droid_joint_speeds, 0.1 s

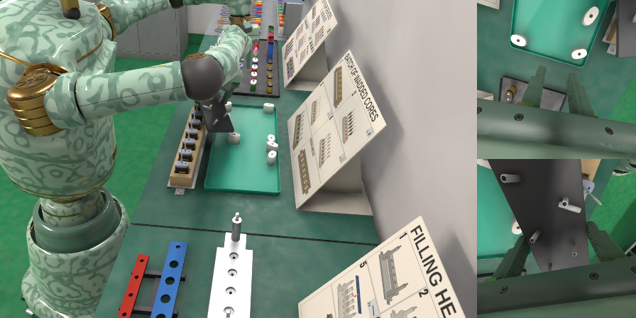R joints 114 3 -100 82 147 -85 173, 442 99 115, -27 25 -93, -94 -29 20, 79. L joints 113 49 -86 99 -118 112 -81, 543 233 170, 7 -12 -99, -99 8 -8, 30. Torso joints 226. Base. Camera 411 -941 678, 10 79 -60, 100 -8 5

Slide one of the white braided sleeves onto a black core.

[0.54, -0.18, -0.42, 0.12, 0.11, 0.32, -0.03, 0.37, 0.00, 0.01, 0.00, 0.01, 0.00, 0.00, 0.00, 0.72, 0.000, 0.000, 0.000, 0.00]
